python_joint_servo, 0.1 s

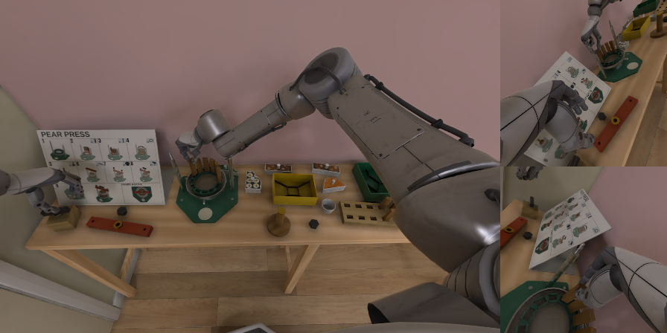R joints 87 27 -117 79 39 -14 76, 731 47 1005, 5 5 -100, 70 71 7, 0, tips 17 38 133, 18 59 135, 7 49 68, -11 46 60. L joints 53 84 -73 108 93 -31 -13, 607 402 1057, 0 0 -100, -72 70 0, 48, tips 13 -18 134, 24 -83 136, 6 -83 135, -11 -84 131. Torso joints 902. Base. Head -15 48. Camera 133 -18 1598, 64 -17 -75, -26 -97 0
right.servo_j([1.516, 0.473, -2.047, 1.376, 0.675, -0.250, 1.321])
right.gripper.move(0.000)
right.move_thumb(0.017, 0.038, 0.133)
right.move_index(0.018, 0.059, 0.135)
right.move_middle(0.007, 0.049, 0.068)
right.move_ring(-0.011, 0.046, 0.060)
left.servo_j([0.929, 1.461, -1.273, 1.882, 1.631, -0.539, -0.225])
left.gripper.move(0.048)
left.move_thumb(0.013, -0.018, 0.134)
left.move_index(0.024, -0.083, 0.136)
left.move_middle(0.006, -0.083, 0.135)
left.move_ring(-0.011, -0.084, 0.131)
torso.move(0.902)
base.move(0.000, 0.000, 0.000)
head.move(-0.263, 0.839)

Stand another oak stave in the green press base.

right.servo_j([1.508, 0.464, -2.034, 1.380, 0.674, -0.303, 1.348])
right.move_thumb(0.022, 0.070, 0.118)
right.move_index(0.023, 0.029, 0.118)
right.move_middle(0.007, 0.048, 0.068)
head.move(-0.260, 0.838)
